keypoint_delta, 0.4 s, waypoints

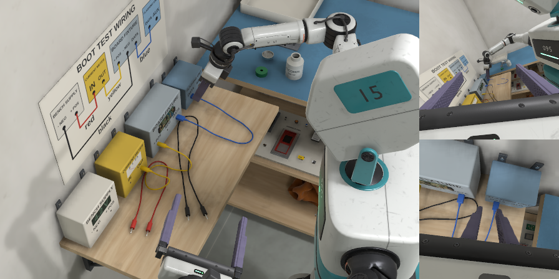R -51 1346 1364, -36 92 15, 37 -1 93, 33. L -15 1025 697, 17 7 98, 93 32 -19, 128. Camera 1427, -1 75 66, 100 1 0

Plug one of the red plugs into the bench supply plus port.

R465492401515502467464495474 L499500500501500500500500500
